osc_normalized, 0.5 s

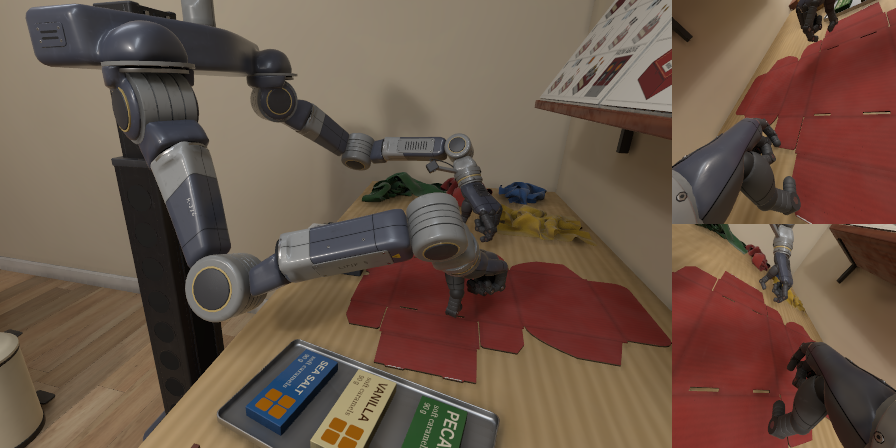R 581 -122 37, 11 18 -98, 46 86 21, 31, tips 16 16 107, 16 78 108, 6 44 74, -10 40 66, -22 39 60. L 608 206 26, -3 -4 -100, -62 78 -2, 31, tips 16 -15 107, 16 -79 108, 6 -43 75, -10 -40 66, -21 -39 60. Base. Camera 525 -714 378, -27 90 -34, 96 28 -1

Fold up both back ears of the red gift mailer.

[0.191, -0.291, 0.027, 0.002, 0.000, 0.443, 0.35, 0.000, 0.000, 0.000, 0.000, 0.000, 0.000, 0.000, 0.000, 0.000, 0.000, 0.000, 0.000, 0.000, 0.000, 0.000, 0.121, -0.216, 0.048, -0.193, -0.165, -0.697, 0.36, 0.000, 0.000, 0.000, 0.000, 0.000, 0.000, 0.000, 0.000, 0.000, 0.000, 0.000, 0.000, 0.000, 0.000, 0.000, 0.000, 0.000, 0.000]
